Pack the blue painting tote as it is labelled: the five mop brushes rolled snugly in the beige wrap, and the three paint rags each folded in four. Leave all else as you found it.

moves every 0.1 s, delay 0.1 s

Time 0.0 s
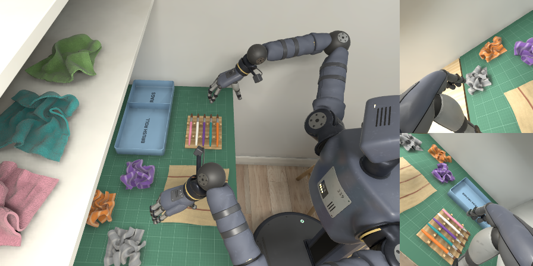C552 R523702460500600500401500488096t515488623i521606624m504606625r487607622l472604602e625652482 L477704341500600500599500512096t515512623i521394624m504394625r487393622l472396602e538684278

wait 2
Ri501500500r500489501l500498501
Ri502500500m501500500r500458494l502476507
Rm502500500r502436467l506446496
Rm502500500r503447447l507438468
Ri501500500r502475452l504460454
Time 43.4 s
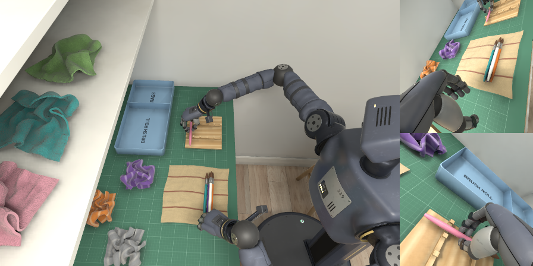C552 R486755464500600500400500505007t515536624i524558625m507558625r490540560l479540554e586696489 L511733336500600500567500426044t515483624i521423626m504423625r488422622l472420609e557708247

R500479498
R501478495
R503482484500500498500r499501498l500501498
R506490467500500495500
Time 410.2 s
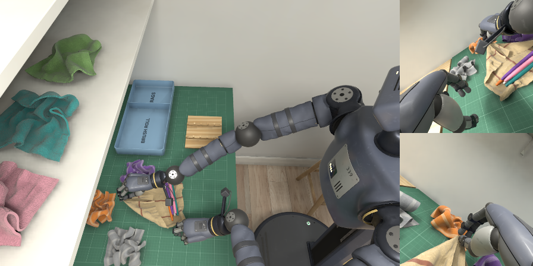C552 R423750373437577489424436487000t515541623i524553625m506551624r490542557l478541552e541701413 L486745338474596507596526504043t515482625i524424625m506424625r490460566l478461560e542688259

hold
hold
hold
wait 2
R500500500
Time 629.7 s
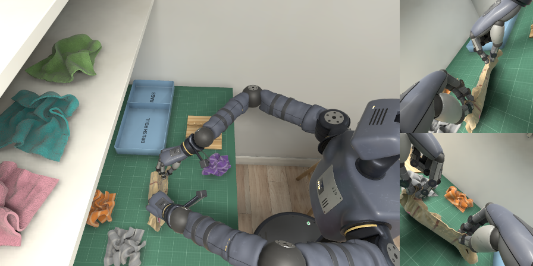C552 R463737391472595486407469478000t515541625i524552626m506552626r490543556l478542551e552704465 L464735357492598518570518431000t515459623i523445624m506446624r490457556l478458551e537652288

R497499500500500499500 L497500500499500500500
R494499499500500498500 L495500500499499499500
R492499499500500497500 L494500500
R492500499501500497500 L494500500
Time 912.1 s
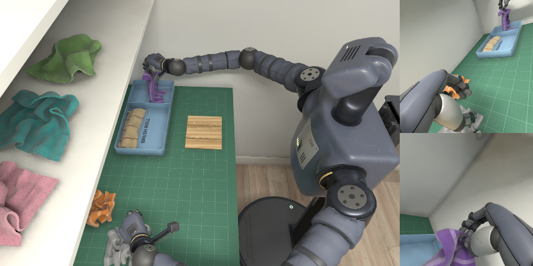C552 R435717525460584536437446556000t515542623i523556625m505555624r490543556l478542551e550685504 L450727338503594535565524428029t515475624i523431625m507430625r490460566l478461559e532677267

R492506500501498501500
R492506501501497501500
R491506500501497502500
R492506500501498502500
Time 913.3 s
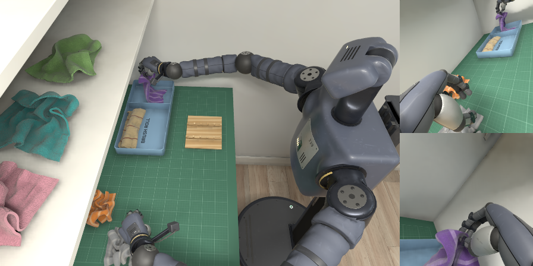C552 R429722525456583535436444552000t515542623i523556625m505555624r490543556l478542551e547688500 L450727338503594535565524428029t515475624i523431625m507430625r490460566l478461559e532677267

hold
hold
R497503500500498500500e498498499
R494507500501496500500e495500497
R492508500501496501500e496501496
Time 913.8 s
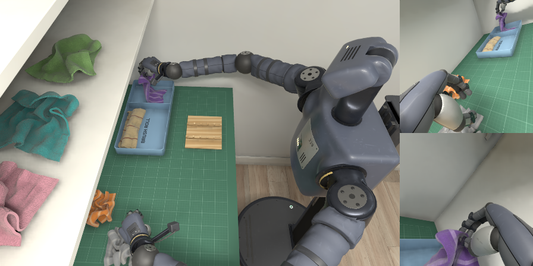C552 R428722525455583534435444551000t515542623i523556625m505555624r490543556l478542551e546687500 L450726338503594535565525428029t515475624i523431625m507430625r490460566l478461559e532677267

R492508500501496501500
R492507500501496501500
R493508500500496501500
R493508500500496502500
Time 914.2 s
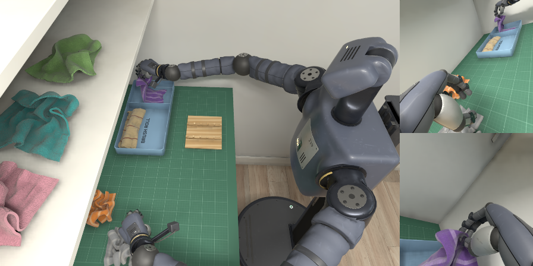C552 R424726525452582533432442546000t515542623i523556625m505555624r490543556l478542551e544688498 L450727338503594535565524428029t515475624i523431625m507430625r490460566l478461559e532677267

R492508500501496502500
R492508500501496501500
R494508501501495501500
R496509500500495500500
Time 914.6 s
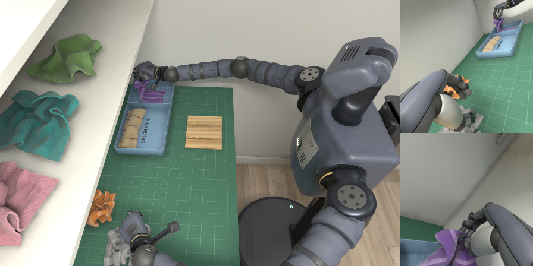C552 R421730525449580530431441541000t515542623i523556625m505555624r490543556l478542551e542690495 L450727338503594535565524428029t515475624i523431625m507430625r490460566l478461559e532677267

R499509500500495500500
R501508500500495499500
R504508501499495498500
R505506501499495498500
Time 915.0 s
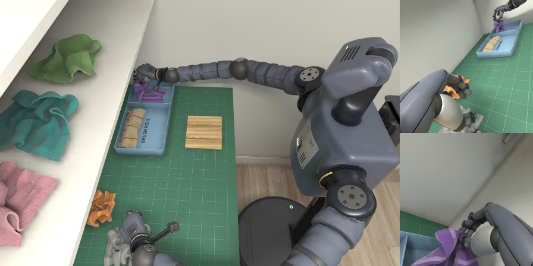C552 R420734525448581526427441536000t515542623i523556625m505555624r490543556l478542551e541691494 L450727338503594535565525428029t515475624i523431625m507430625r490460566l478461559e532677267

R507506500499495498500
R508506500499495497500
R509505500498495496500
R509503500498496496500
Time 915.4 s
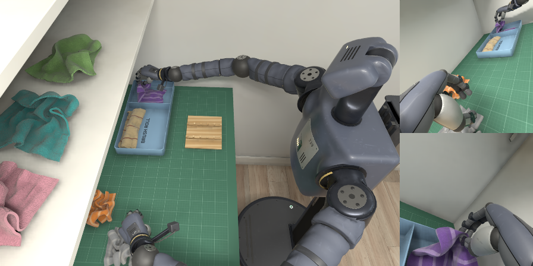C552 R423736525449583521423445531000t515542623i523556625m505555624r490543556l478542551e543690497 L450727338503594535565525428029t515475624i523431625m507430625r490460566l478461559e532677267

R510503499499496496500
R511503500499496496500
R511502500499496497500
R511502499498496497500
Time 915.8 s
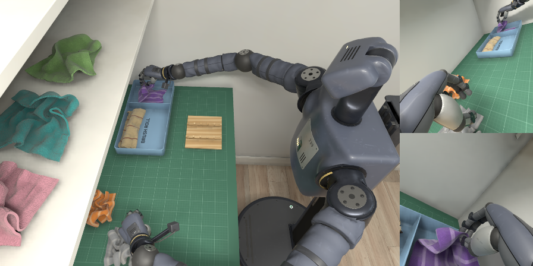C552 R428738525453587516418450527000t515542623i523556625m505555624r490543556l478542551e546686501 L450727338503594535565525428029t515475624i523431625m507430625r490460566l478461559e532677267

R511503499498496496500
R510503499499496496500
R510503500499497496500
R506501500
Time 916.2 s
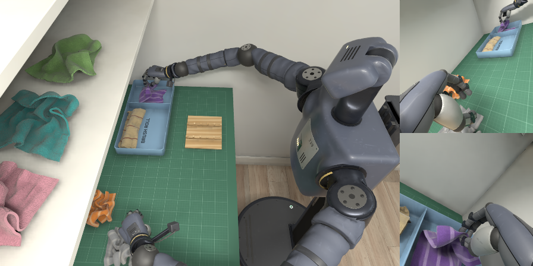C552 R433739524457589512414455523000t515542623i523556625m505555624r490543556l478542551e549681504 L450727338503594535565525428029t515475624i523431625m507430625r490460566l478461559e532677267

hold
R501500500
hold
hold
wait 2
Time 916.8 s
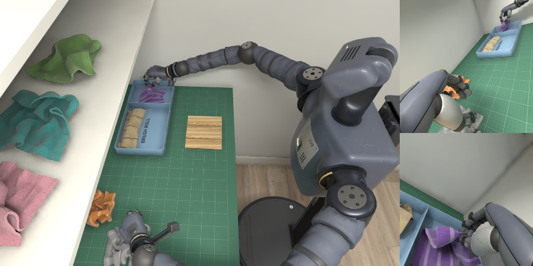C552 R434740524458590511413456523000t515542623i523556625m505555624r490543556l478542551e549679505 L450727338503594535565525428029t515475624i523431625m507430625r490460566l478461559e532677267

R503504499500498498500
R506507499499497496500
R506506499499497496500
R507506500499497496500
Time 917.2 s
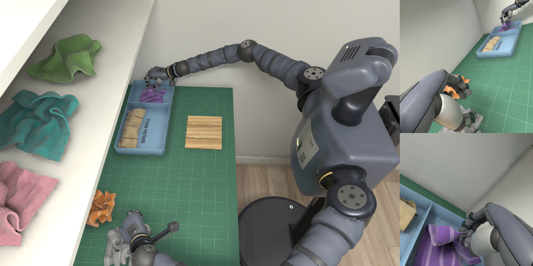C552 R435742524461592509411460521000t515542623i523556625m505555624r490543556l478542551e549676505 L450727338503594535565524428029t515475624i523431625m507430625r490460566l478461559e532677267

R508508499499496496500
R507507500499497496500
R507507499499497496500
R507506501499497495500
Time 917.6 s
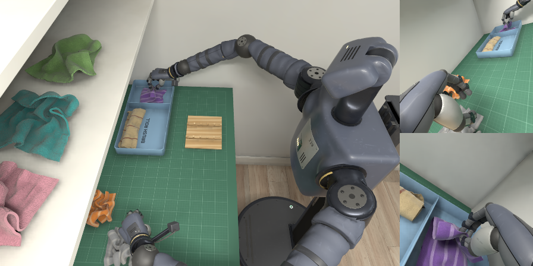C552 R438745524465594506408465517000t515542623i523556625m505555624r490543556l478542551e545669503 L450727338503594535565524428029t515475624i523431625m507430625r490460566l478461559e532677267

R506506501500497495500
R505506501500498496500
R506509501500499496500
R505509501500499496500
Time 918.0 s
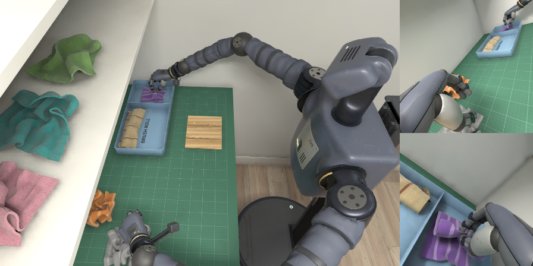C552 R441748524471596504405471514000t515542623i523556625m505555624r490543556l478542551e540664500 L450727338503594535565525428029t515475624i523431625m507430625r490460566l478461559e532677267

R504508500499499497500
R503507500499499497500
R503507500500499497500
R503508499500499497500
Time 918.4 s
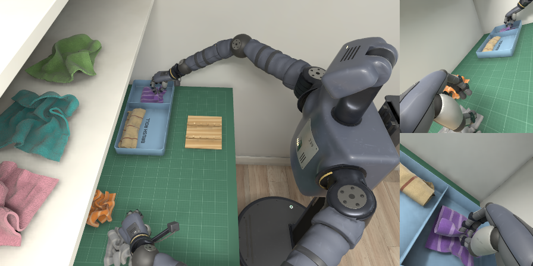C552 R443751524476597503404476512000t515542623i523556625m505555624r490543556l478542551e540666499 L450727338503594535565525428029t515475624i523431625m507430625r490460566l478461559e532677267

R503508500500499497500
R503507500500499496500
R503507500499499496500
R503507500499499497500
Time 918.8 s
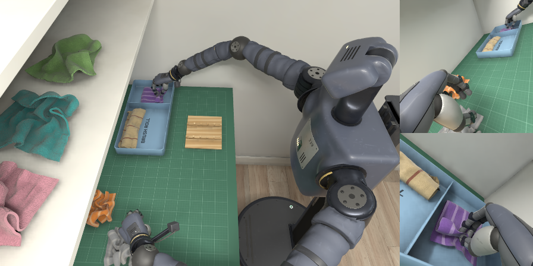C552 R444754524481598503402481511000t515542623i523556625m505555624r490543556l478542551e539668498 L450727338503594535565524428029t515475624i523431625m507430625r490460566l478461559e532677267

hold
R501501500
R500500500
hold
Rt501509497i499495499
R501500500t501510496i499494498m500495498
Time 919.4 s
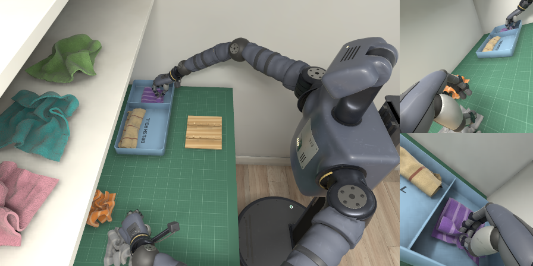C552 R445756524483598502402483510000t515542623i523556625m505555624r490543556l478542551e538669497 L450727338503594535565525428029t515475624i523431625m507430625r490460566l478461559e532677267

R503500500500500499500
R504499500t501506497i500496498m500497499r500499502l500499501
R503499500500500499500t500498500i500501500m501502501r500498506l501499503
R503500500t500492502i500504501m501505502l501498507
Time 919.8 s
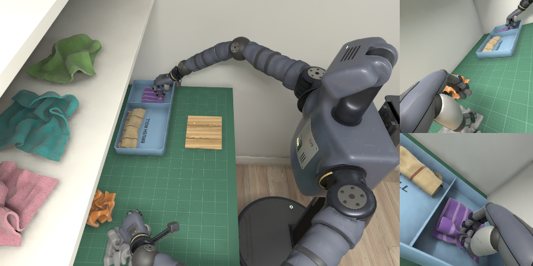C552 R446756524484599502402483510000t515541623i523555624m505555624r490542557l478541551e539669498 L450727338503594535565525428029t515475624i523431625m507430625r490460566l478461559e532677267

R503500500500499499500t499490502i500507501m501508502r500498508l500499505
R503500500t500491502m500507501r500499505l500499503
R504500500500500499500t500495500r500500504l500500502
R504499499t500496500i500503500m500504500
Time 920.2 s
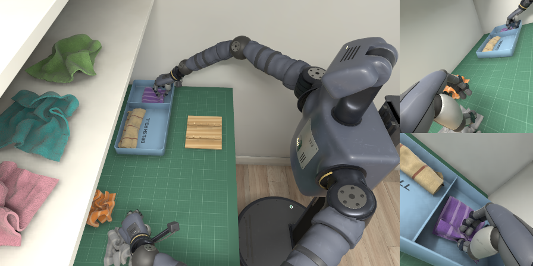C552 R447756524485599502402485510015t515532625i523562625m506562625r490540565l478540557e539668499 L450727338503594535565525428029t515475624i523431625m507430625r490460566l478461559e532677267

R503499499500500499500t500498500r500500501l500500502
R503499500500500498500m500501500
R503498500499500497500t500499500
R503498500499500496500l501500501
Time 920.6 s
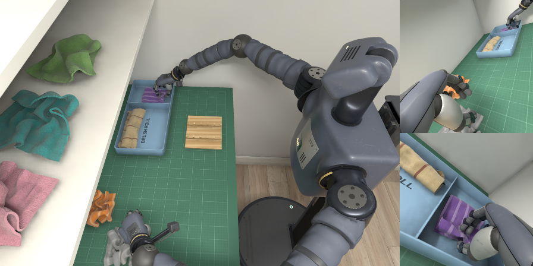C552 R449756523487599501401487510020t515529625i523564625m506565625r490540566l478539559e540667499 L450727338503594535565525428029t515475624i523431625m507430625r490460566l478461559e532677267

R504497500500500497500
R504496500500500497500
R503494501i500501500m500501500
R501491500500501500500
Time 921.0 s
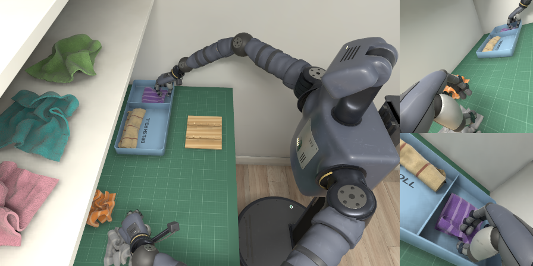C552 R450754523492600501401492510020t515529625i523564625m506564625r490540566l479539560e541665500 L450727338503594535565525428029t515475624i523431625m507430625r490460566l478461559e532677267

R501489499500501502500
R500487500500502503500
R500487500500502502500
R500486500501501502500
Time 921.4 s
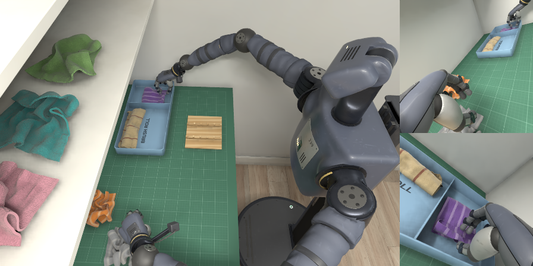C552 R451749523489599501401489512021t515529625i523565625m506565625r490540566l479539560e543662502 L450727338503594535565525428029t515475624i523431625m507430625r490460566l478461559e532677267

R500487499501501503500
R500492500
hold
hold
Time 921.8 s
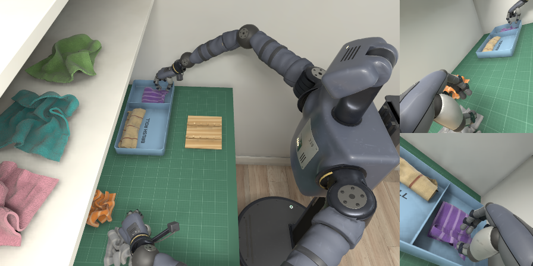C552 R450745523486599502402486513021t515529625i523565625m506565625r490540566l479539560e546658504 L450726338503594535565525428029t515475624i523431625m507430625r490460566l478461559e532677267

hold
hold
R497503500499499496500t500497500i500503500m500503500
R494507499499497492500t500496500i500504500m500504500
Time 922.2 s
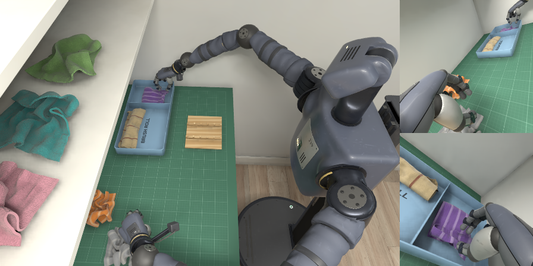C552 R450745523487599502402487513021t515529625i523565625m506565625r490540566l479539560e546658504 L450727338503594535565525428029t515475624i523431625m507430625r490460566l478461559e532677267

R491508499499496491500t500495500i500504500m500504500
R491508499499497491500i500503500m500503500e485522487 Le500499500
R492508500500497491500t500496500i500504500m500504500e484526484
R494508501500497491500e482528479
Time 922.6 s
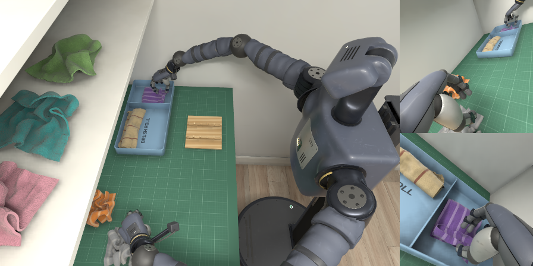C552 R447749523501600500400501508031t515524625i523570625m506570625r490540566l479539560e539666499 L450727338503594535565524428029t515475624i523431625m507430625r490460566l478461559e532677267

R496508500499498494500t500497500
R498508500500499496500m500501500
R500506500500500498500
R501506500
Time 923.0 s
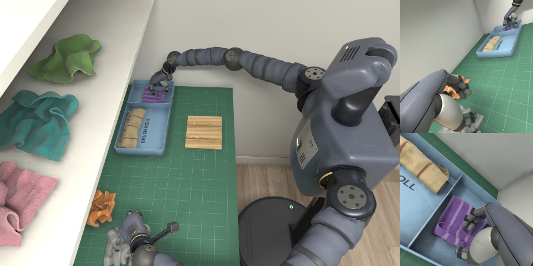C552 R446753523509600500401509505037t515521624i523572625m506573625r490540566l479539560e533676491 L450727338503594535565524428029t515475624i523431625m507430625r490460566l478461559e532677267

R501505500
R501506500500500499500
R500506500
R500506500t500501500m500499500
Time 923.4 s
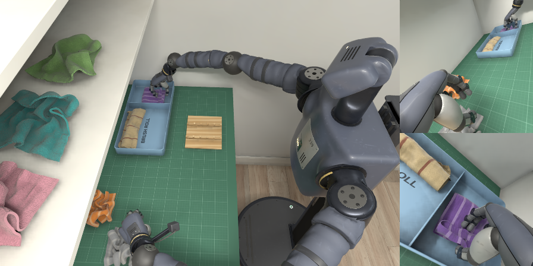C552 R447755523510599499401510506037t515521624i523573625m506573625r490540566l479539560e532679489 L450726338503594535565525428029t515475624i523431625m507430625r490460566l478461559e532677267

R501503500500500499500t501506499i500498499m500497499r500500499l500500499
R503501501500500498500t500504500i500497500m500496500r500500499l500499500
R503500500500500498500i500499500m500499500
R503500499500500498500t500505499i500497500m500497499r500500498l500500499
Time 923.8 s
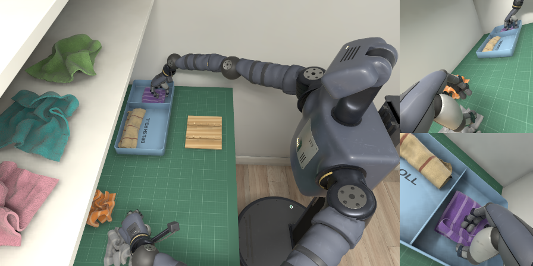C552 R447756523512599499401512506030t515525624i523570625m506570625r490540566l479539559e530683485 L450726338503594535565525428029t515475624i523431625m507430625r490460566l478461559e532677267

R503499500500500498500t500503500i500496500m500496500r500500501l500501500
R502499500500500498500t500504500m500495500r500500501
R502499500i500496501l500500501
R503500499t500503500i500496500m500495500
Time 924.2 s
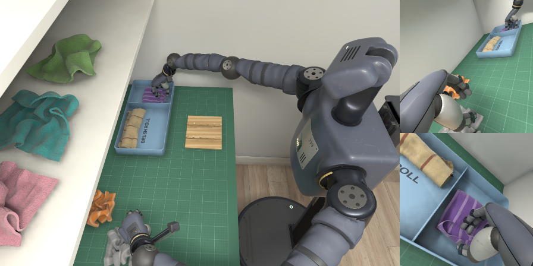C552 R448756523515599499401515506023t515528624i523567625m506566625r490540566l479540559e530683485 L450726338503594535565525428029t515475624i523431625m507430625r490460566l478461559e532677267

R503499501t500503500i500495500
R503499500500501501500t500504499i500498499m500498499r500500499
R502498500t500502500i500497500m500497500r500501500
R502498500500500501500i500499500m500499500
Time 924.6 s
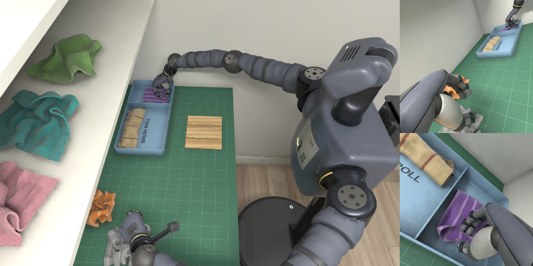C552 R450756523514599499401514507015t515532624i523563625m506562625r490540566l479539560e532679490 L450726338503594535565525428029t515475624i523431625m507430625r490460566l478461559e532677267

Rt500504499i500497499m500497499r500500499l500500499
Rt500499500i500499500m500501500r500499500l501500500
R501499500t500503499i500498499m500498499r500500499l500500499
Rt500500501i500499501m500500501r500500501l500500501
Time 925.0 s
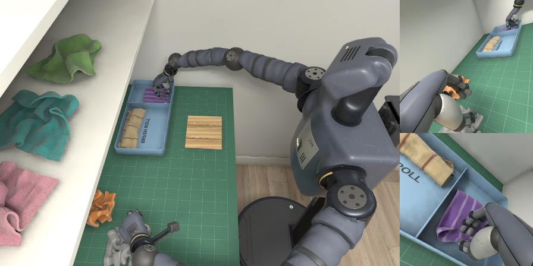C552 R450756523514599499401514506012t515534624i524560625m506560624r490540566l479539559e534677492 L450727338503594535565524428029t515475624i523431625m507430625r490460566l478461559e532677267

Rt500501500i499500500l500499500
Rt500505499i500498500m500498500r500500498l500500499
Rt500501500i500499500m500499500r499500500l501500500
R501501500500500502500t500504499i500497499m500498499r500500499l500501499
